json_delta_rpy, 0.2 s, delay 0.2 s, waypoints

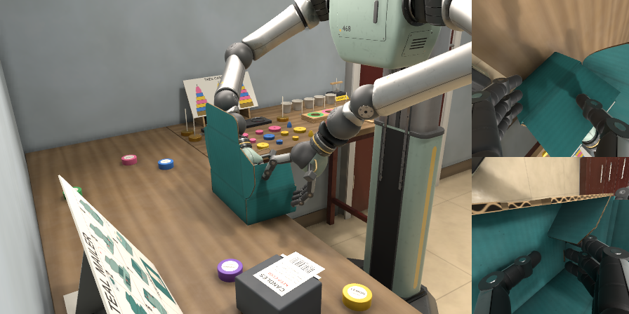R 520 58 30, 3 69 -72, 3 72 69, 33, tips 0 -22 142, 23 32 146, 0 28 145, -23 28 145. L 510 151 102, 39 -49 -78, 64 -46 62, 78, tips 0 47 145, 23 -48 147, 0 -48 147, -23 -49 147. Base. Camera 1042 947 566, -42 -83 -37, -88 47 -5

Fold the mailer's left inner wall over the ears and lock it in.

{"right": {"position": {"x": -0.6, "y": -5.1, "z": -7.0}, "rotation": {"roll": 1.0, "pitch": -0.1, "yaw": 0.0}, "grip": 0.37, "thumb": {"thumb_x": 0.0, "thumb_y": -12.0, "thumb_z": 3.0}, "index": {"index_x": 0.0, "index_y": -2.0, "index_z": 1.0}, "middle": {"middle_x": 0.0, "middle_y": 2.8, "middle_z": 1.2}, "ring": {"ring_x": 0.0, "ring_y": 2.6, "ring_z": 1.1}}, "left": {"position": {"x": -2.1, "y": -7.4, "z": -3.9}, "rotation": {"roll": 4.6, "pitch": 0.4, "yaw": -8.5}, "grip": 0.59, "thumb": {"thumb_x": 0.0, "thumb_y": 0.0, "thumb_z": -0.3}, "index": {"index_x": 0.0, "index_y": 5.7, "index_z": -0.2}, "middle": {"middle_x": 0.0, "middle_y": 6.1, "middle_z": -0.6}, "ring": {"ring_x": 0.0, "ring_y": 6.2, "ring_z": -0.2}}, "base": {"forward": 0.1, "left": 0.2, "turn_left": 0.0}}
